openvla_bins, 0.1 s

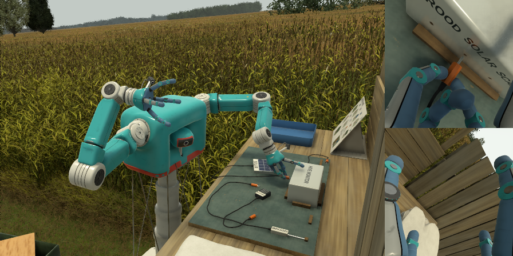R -74 -83 1104, 94 17 -29, -32 14 -94, 126, tips 0 -73 123, 72 0 123, 0 72 123, -72 0 123. L 425 221 1539, 49 87 5, 75 -40 -53, 67, tips 0 98 106, 11 0 123, 0 17 79, -10 0 123. Base. Camera 783, 0 -94 -33

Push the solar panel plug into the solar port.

128 128 128 128 128 128 255 128 128 128 128 128 128 128 128 128 128 128 128 129 128 127 128 128 128 137 128 128 128 128 128 128 128 128 128 128 128 128 128 128 128
